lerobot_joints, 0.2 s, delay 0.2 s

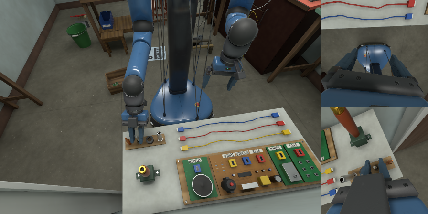R joints 10 -5 96 0 -53 0, 541 -297 65, 62 -11 -77, -17 -98 0, 26. L joints -25 -5 120 4 -109 -165, 378 62 146, 7 -11 -99, -20 -98 9, 94. Torso joints 726. Base. Camera 750 -183 637, -52 0 -85, 10 99 -7
{"right_j1.pos": 10.0, "right_j2.pos": -4.5, "right_j3.pos": 96.4, "right_j4.pos": 0.0, "right_j5.pos": -52.6, "right_j6.pos": -0.1, "right_grip.pos": 27, "left_j1.pos": -24.7, "left_j2.pos": -4.7, "left_j3.pos": 120.0, "left_j4.pos": 4.0, "left_j5.pos": -108.9, "left_j6.pos": -164.9, "left_grip.pos": 100, "t1.pos": 725.6, "forward.pos": 0.0, "left.pos": 0.0, "turn_left.pos": 0.0}

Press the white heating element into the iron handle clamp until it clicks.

{"right_j1.pos": 10.1, "right_j2.pos": -4.5, "right_j3.pos": 96.3, "right_j4.pos": 0.0, "right_j5.pos": -52.5, "right_j6.pos": -0.1, "right_grip.pos": 0, "left_j1.pos": -24.7, "left_j2.pos": -4.7, "left_j3.pos": 120.0, "left_j4.pos": 4.0, "left_j5.pos": -108.9, "left_j6.pos": -164.9, "left_grip.pos": 100, "t1.pos": 725.6, "forward.pos": 0.0, "left.pos": 0.0, "turn_left.pos": 0.0}
